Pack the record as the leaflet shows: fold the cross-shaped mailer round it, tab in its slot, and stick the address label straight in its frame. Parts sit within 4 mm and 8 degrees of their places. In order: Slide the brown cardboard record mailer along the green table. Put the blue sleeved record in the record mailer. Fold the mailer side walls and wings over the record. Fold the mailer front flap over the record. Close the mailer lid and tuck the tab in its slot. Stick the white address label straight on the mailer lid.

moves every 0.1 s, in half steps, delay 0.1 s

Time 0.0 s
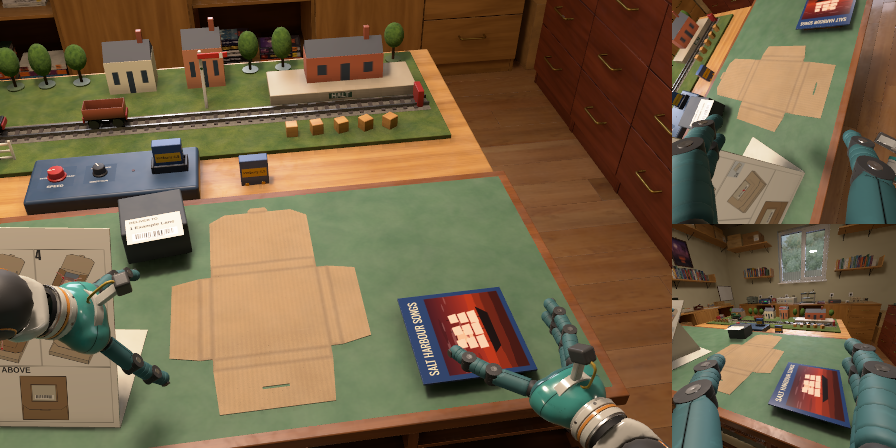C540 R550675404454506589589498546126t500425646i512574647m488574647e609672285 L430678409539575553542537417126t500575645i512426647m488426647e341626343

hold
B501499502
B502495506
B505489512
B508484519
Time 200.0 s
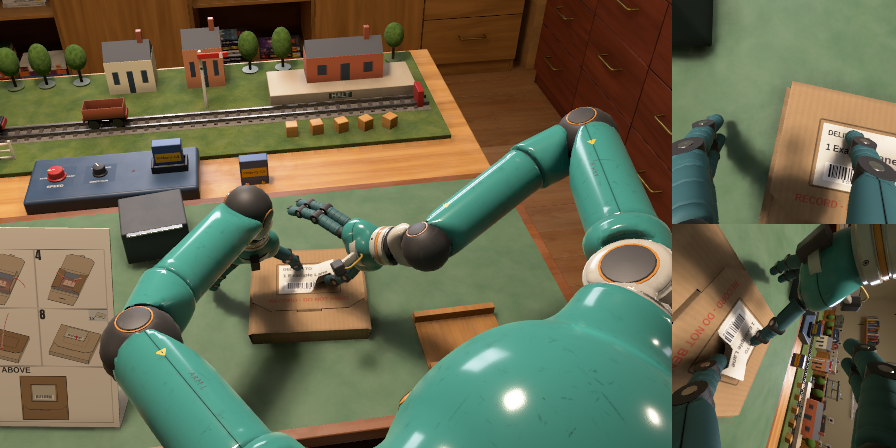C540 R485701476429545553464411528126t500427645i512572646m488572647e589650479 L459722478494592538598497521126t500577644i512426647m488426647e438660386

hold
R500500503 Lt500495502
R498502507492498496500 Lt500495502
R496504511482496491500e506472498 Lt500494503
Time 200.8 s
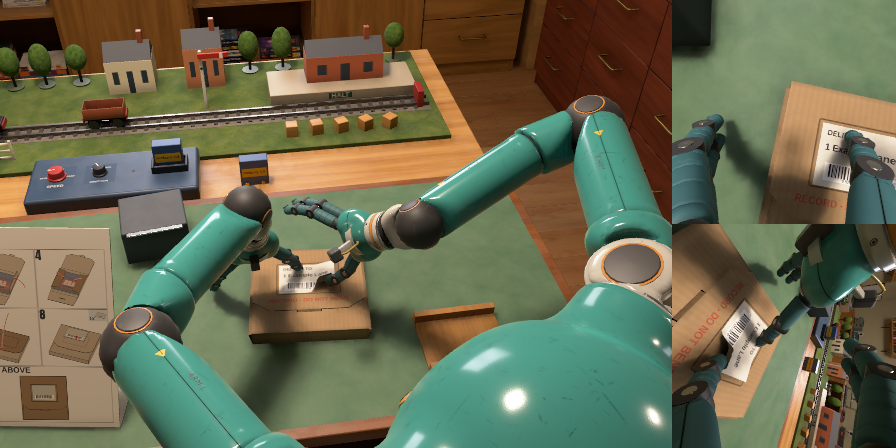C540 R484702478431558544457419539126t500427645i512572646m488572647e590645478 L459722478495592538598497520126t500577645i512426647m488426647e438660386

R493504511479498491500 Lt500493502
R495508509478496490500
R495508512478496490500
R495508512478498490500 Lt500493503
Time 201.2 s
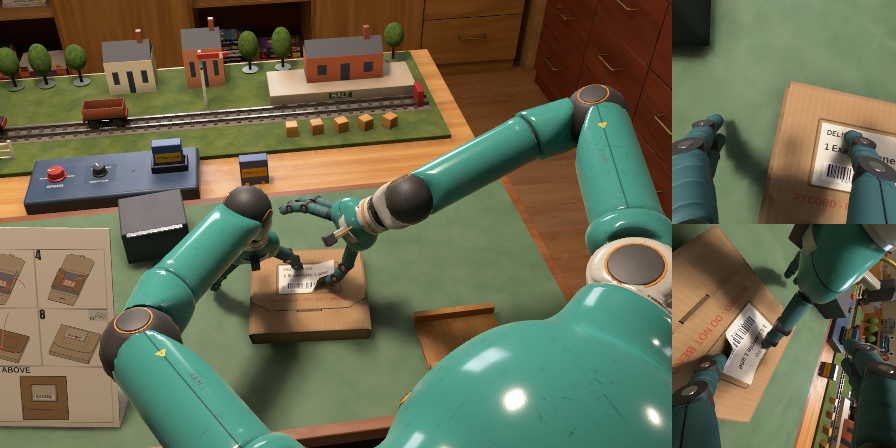C540 R483704480435569533450429550126t500427645i512572646m488572647e590640478 L459722478495592538598497520126t500576645i512426647m488426647e438660386

R495508509478498490500
R494508508478496490500
R495510509479496491500
R496510508481498490500 Lt500492503
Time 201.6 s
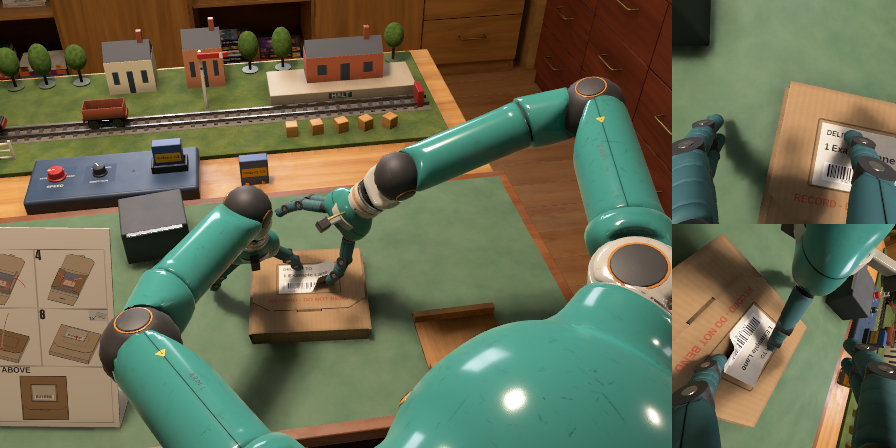C540 R482705481440578520444442559126t500427645i512572646m488572647e588637478 L459722478495592538598497520126t500576645i512426647m488426647e438660386

R497508503488498495500
R500508497496500498500
R506510495
R505508493
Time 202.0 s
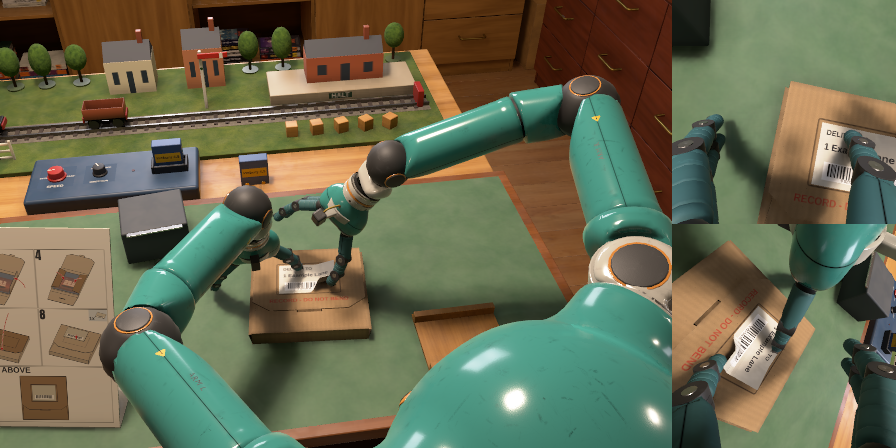C540 R482707482444582512441450563126t500427645i512572646m488572647e586636478 L459722478495592538598497520126t500576645i512426647m488426647e438660386

R503506497 Lt500492503
R503504497 L499516498
hold
hold
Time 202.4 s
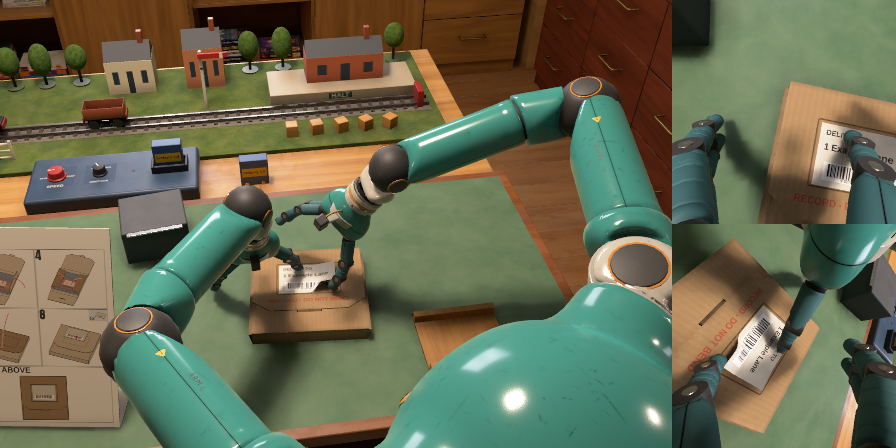C540 R483709481444582512441450563126t500427646i512572646m488572647e587637478 L459722479495592538598497520126t500576645i512426647m488426647e438660386

hold
R503502500 Lt500491504
R504502499
R503500497
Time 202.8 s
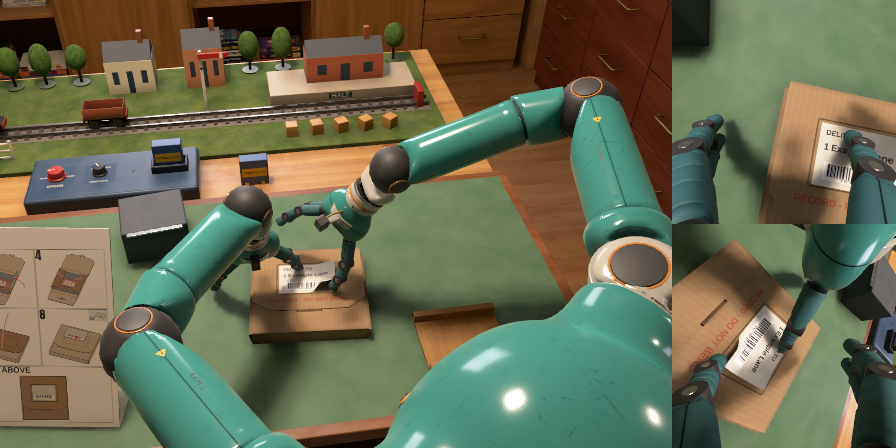C540 R483709480444582512441450564126t500427646i512572646m488572647e587637478 L459722479495592538598497520126t500576645i512426647m488426647e438660386

R503500497
Lt500492503
Lt500492502
hold
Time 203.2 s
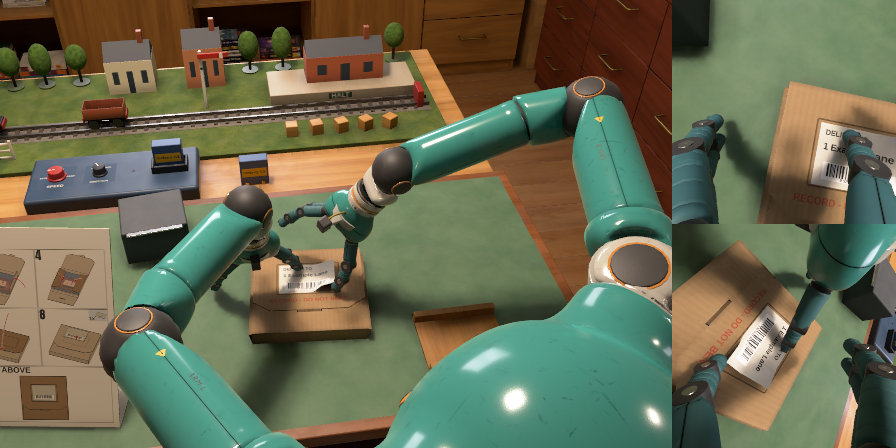C540 R484709480444582512441450564126t500427646i512572646m488572647e587637478 L460721479496592538598496520126t500575646i512426647m488426647e438660386

hold
hold
R503502500e502492499
R506502498
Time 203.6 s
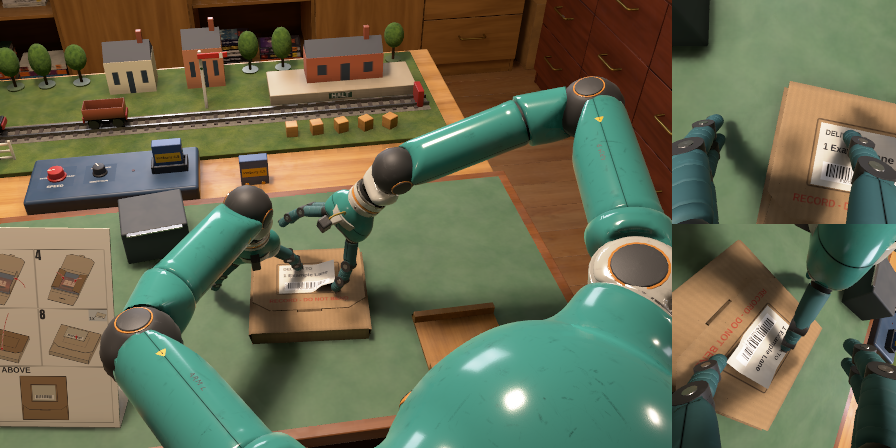C540 R484709480444582512441450564126t500427646i512572646m488572647e588637478 L460722479496592538598496520126t500575645i512426647m488426647e438660386

R506500495
R506500495
hold
R501502502
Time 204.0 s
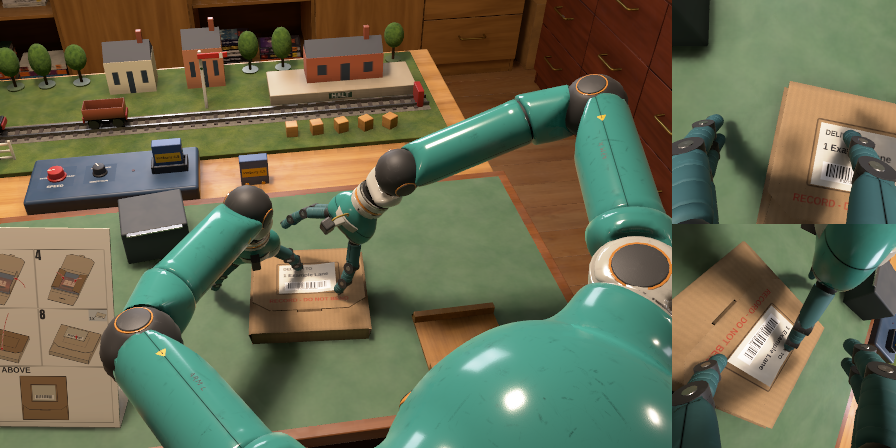C540 R485709479444582512441450564126t500427646i512572646m488572647e588636478 L460722479495592538598496520126t500575645i512426647m488426647e438660386

R500502500 Lt500492503
hold
R503498500 L497514497
R517480496502502499500 L497498497
R535462492503506497500 L500482497496498508500
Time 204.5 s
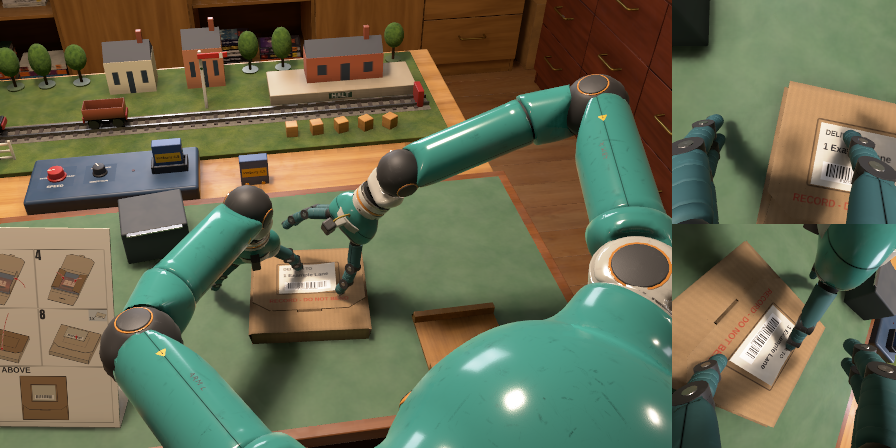C540 R486708478444582512441450564126t500427646i512572646m488572647e589636477 L460721479495592538598496520126t500575645i512426647m488426647e438660386

R553458492507514496500 L517474499497498515500
R566462494510522494500 L538474502500500521500t500502500
R573466496514526491500 L547482503498500523500t500506498
R571468498514526491500 L544490502498500520500t500507498
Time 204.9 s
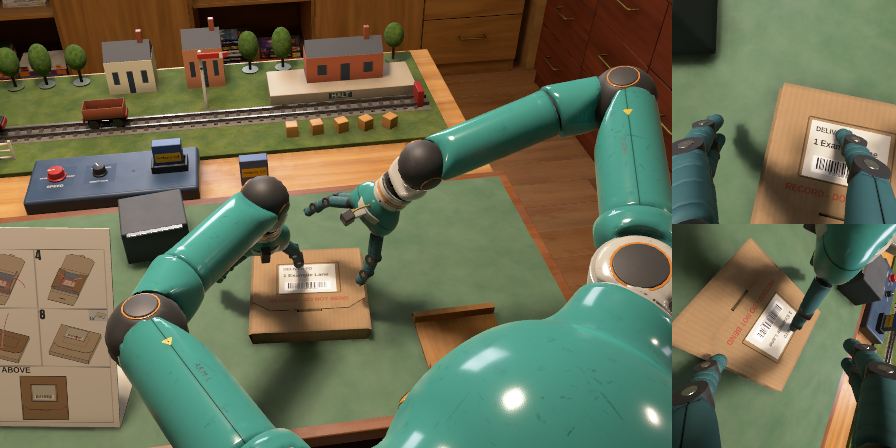C540 R497700477448583522446448567126t500427646i512572646m488572647e599631475 L463717478486592537598506521125t500568648i512426647m488426647e441656388

R570470499514526491500 L525502502499500511500
R565472500514524491500 L508516501t500502499
R541482499509516495500 L500522500
R513496500503504497500 L500520500
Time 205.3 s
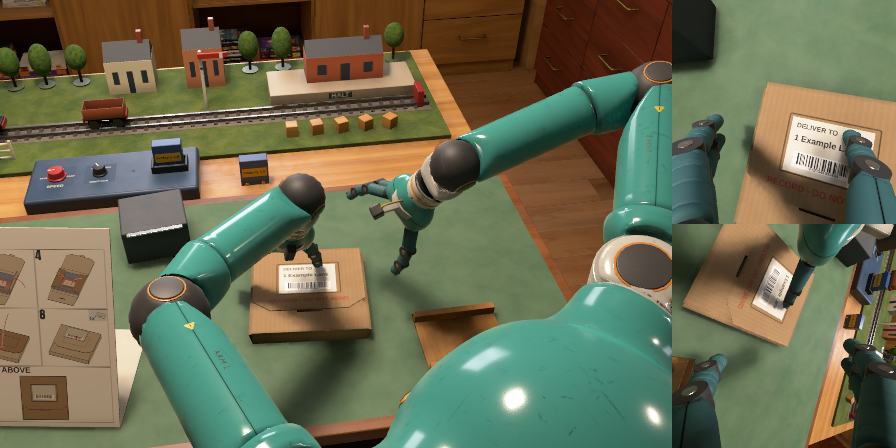C540 R513693477459582540457444570126t500427646i512572646m488572647e608627472 L469717479478591536597515521126t500575646i512426647m488426647e446655392

R500502500 L499516498
R498502501499500498500 L500512500
L500500500
L504486499
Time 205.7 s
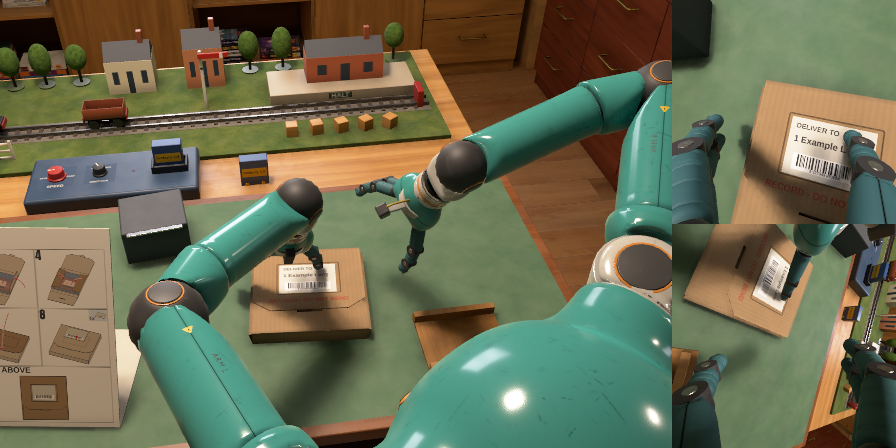C540 R514692477461582542457443571126t500427646i512572646m488572647e608627471 L469718479479591537597513521126t500576645i512426647m488426647e446656392

L521482503498500504500
L535488505
L527504504
L507516502
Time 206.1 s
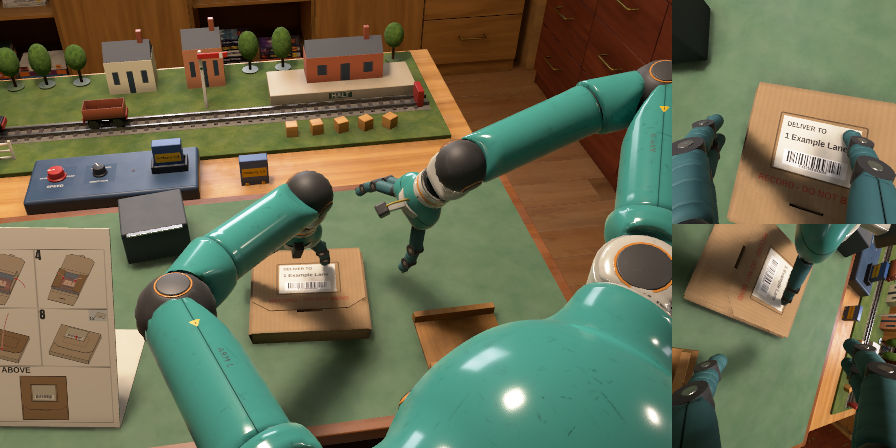C540 R514692477461582542458443571126t500427646i512572646m488572647e608627471 L473715479478591536597515521126t500575646i512426647m488426647e449654394

L500522500
L500520500
L500516500
L500514500
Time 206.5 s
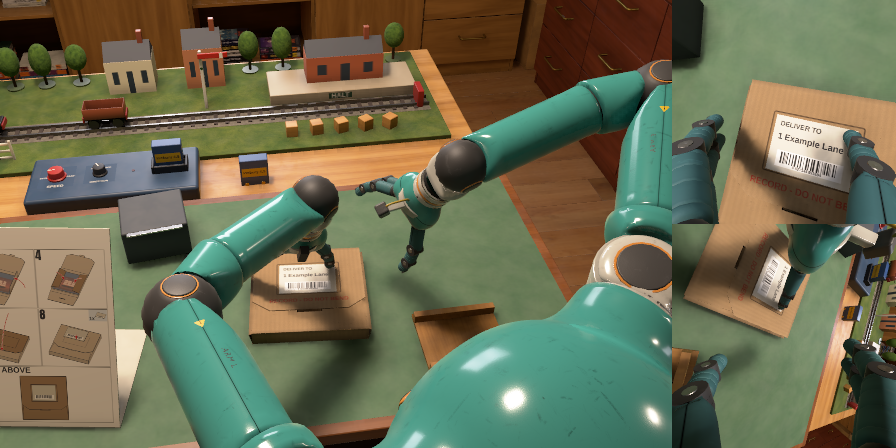C540 R514692477461582542457443571126t500427646i512572646m488572647e608627471 L474718480478591536597515521126t500575645i512426647m488426647e449655394

L502500499
L502486496
L504482476
L502488456
